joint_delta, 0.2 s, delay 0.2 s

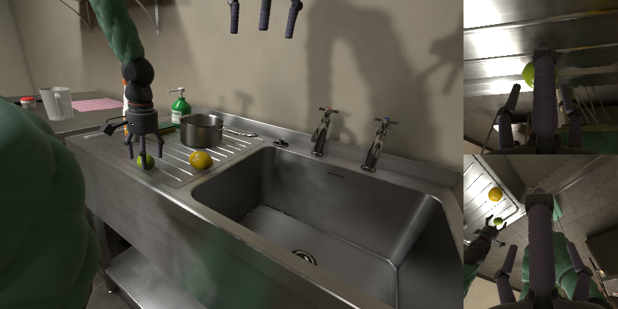R joints -7 9 11 107 -24 58 21, 459 -187 647, 0 0 -100, 0 -100 0, 102. L joints 2 35 39 96 -65 22 82, 429 136 310, -1 0 -100, 36 -93 0, 81. Torso joints 421. Camera 79 -394 610, 77 50 -41, 57 -82 8

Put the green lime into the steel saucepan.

R500500500500500501500501 L507523498492461493535500
